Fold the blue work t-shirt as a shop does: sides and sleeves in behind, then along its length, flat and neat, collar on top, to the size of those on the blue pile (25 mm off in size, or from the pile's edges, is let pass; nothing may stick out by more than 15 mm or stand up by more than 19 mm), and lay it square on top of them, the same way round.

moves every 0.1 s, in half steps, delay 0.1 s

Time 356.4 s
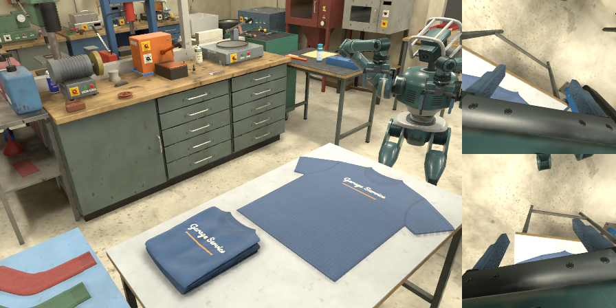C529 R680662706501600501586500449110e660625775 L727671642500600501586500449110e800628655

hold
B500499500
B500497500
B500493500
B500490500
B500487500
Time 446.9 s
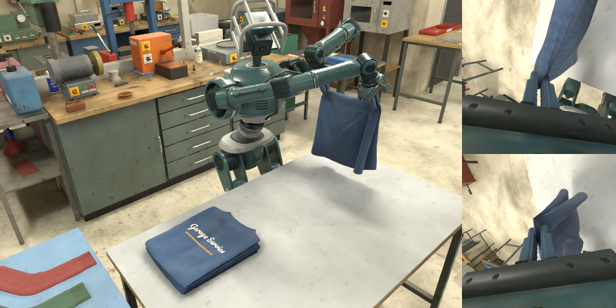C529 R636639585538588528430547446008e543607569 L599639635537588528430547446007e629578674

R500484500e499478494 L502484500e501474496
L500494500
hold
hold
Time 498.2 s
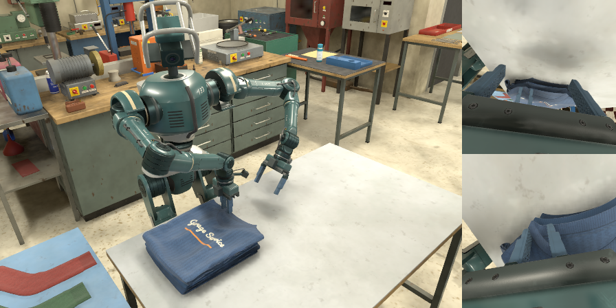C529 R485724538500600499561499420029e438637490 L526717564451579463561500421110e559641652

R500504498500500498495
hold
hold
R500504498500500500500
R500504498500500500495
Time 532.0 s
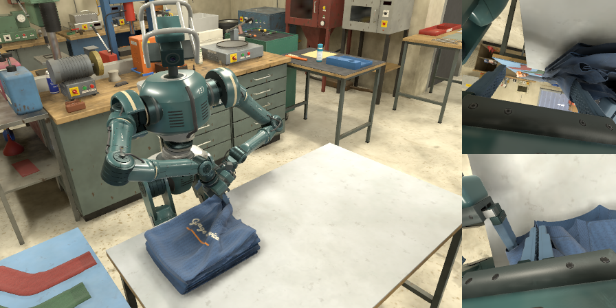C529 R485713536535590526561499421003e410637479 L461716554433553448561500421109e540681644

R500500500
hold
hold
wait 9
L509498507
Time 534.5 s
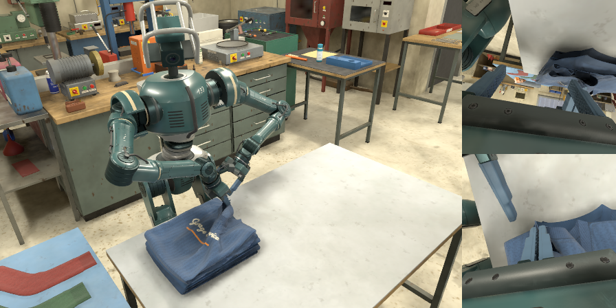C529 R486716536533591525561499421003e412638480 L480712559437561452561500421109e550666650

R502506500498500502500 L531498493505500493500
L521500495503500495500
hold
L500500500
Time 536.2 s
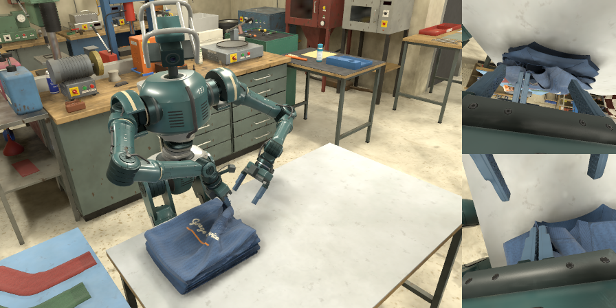C529 R486716536533591524561499421003e413639480 L504710537444571457561500421109e554667633

L529504451502500498500
L529504451503500495500e503500451
L529504451
L529504451501500496500
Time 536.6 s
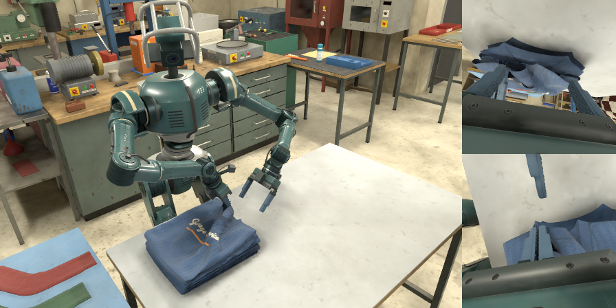C529 R486716536533591524561499421003e413639480 L510711526445572458561500421109e554668623

L529504451
L529504451502498498500
L528504454502498498500
L516502471502500498500
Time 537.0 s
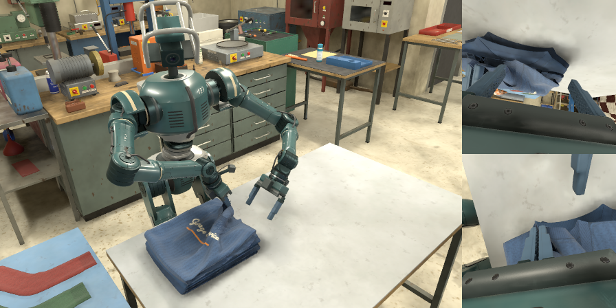C529 R486716536533591524561499421003e413639480 L516712516447574459561500421109e553668613

hold
L502502500
hold
hold
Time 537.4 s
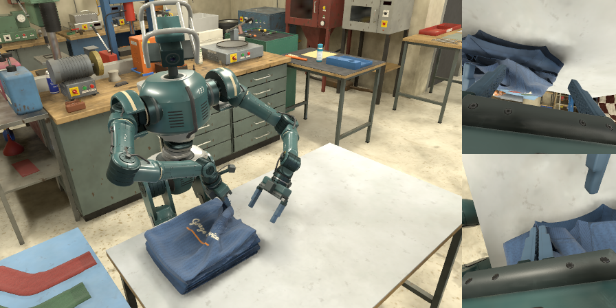C529 R486716536533591524561499421003e413639480 L517712514447574460561500421109e553668611

R500500500505500495500 L489500506500500500485
R500500500508500489500 L477500511498500502468
R500500500510500486500 L471502512
R500502500510500486500 L473502512498500502462
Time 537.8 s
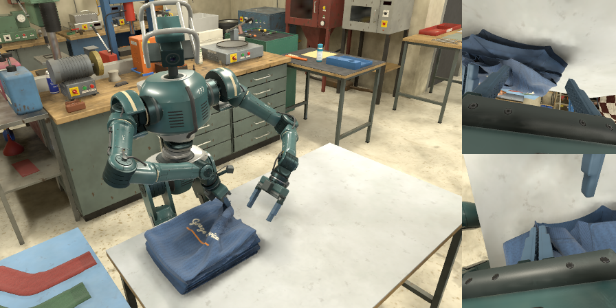C529 R486716536538588528560499420003e409641479 L513712516446574459561500421089e552669613

R500502500510500486500 L475502512498500502500
R500500500510500486500 L475502512498500502472
R500500500510500488500 L473504506498500502500
R500502500510498488500 L472506500498500502482
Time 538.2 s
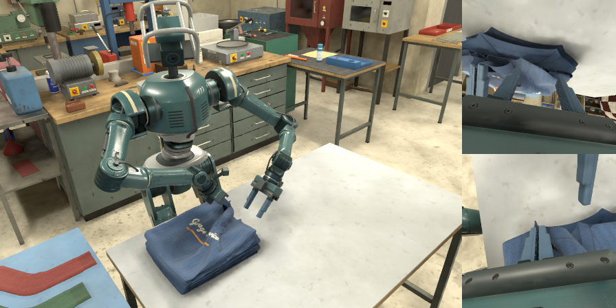C529 R486716536547581535560499420003e402643479 L507713518445572458561500421053e552670615

L469508496
R500500500502500498500 L469508496498500500492
L469508498498500500500
R500500500 L471508498
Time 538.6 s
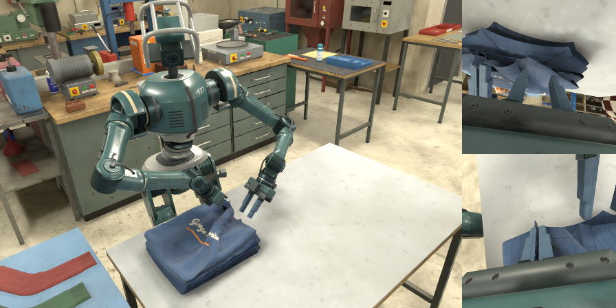C529 R486717536549579537561499421003e400644479 L501715518445571457561500421036e550672614

L479512495
L485518494
L489520494
L489520494500500502497
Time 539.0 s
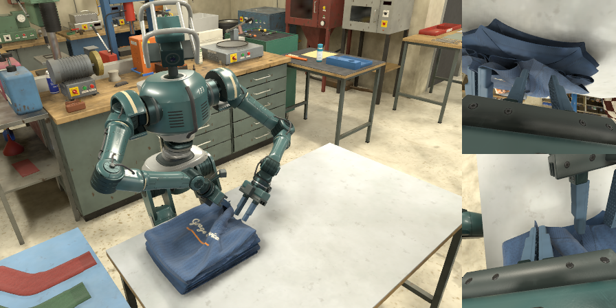C529 R486717536549579537561499421003e400644479 L497718517445571457561500421036e548674612

L489518494
L489516494500500500500
L493510497
hold
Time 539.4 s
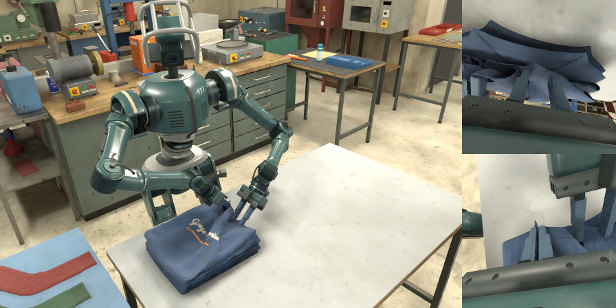C529 R486717536549579537561499421003e400644479 L495721515444571457561500421033e547676611

hold
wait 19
L502504500
L502508500
L500508500
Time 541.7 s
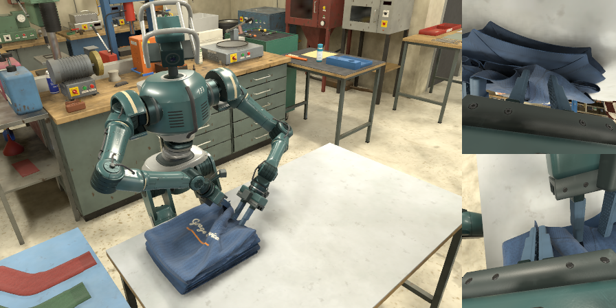C529 R486717536549579537561499421003e400644479 L495722515444571457561500421033e547676611

L500508500
hold
hold
L500508502500500500496
hold
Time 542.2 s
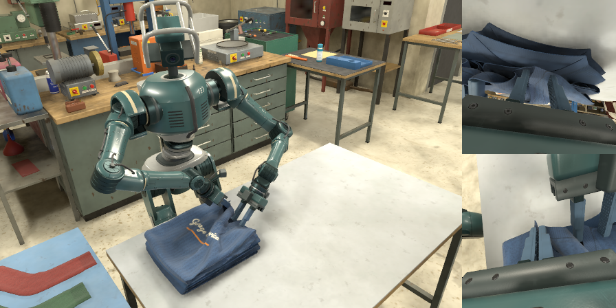C529 R486717536549579537561499421003e400644479 L495722515444570457561500421033e546676611

hold
hold
L500508500502500498495
hold
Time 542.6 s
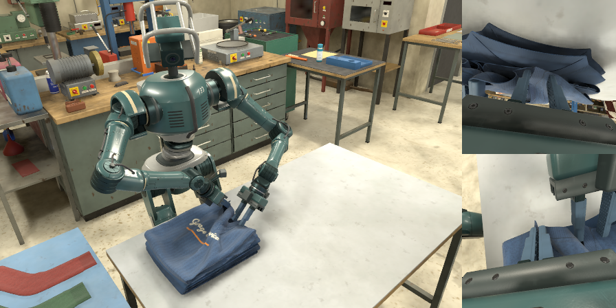C529 R486717536549579537561499421003e400644479 L495722515444570457561500421025e546676611

hold
hold
L500508502502500500496
hold
hold
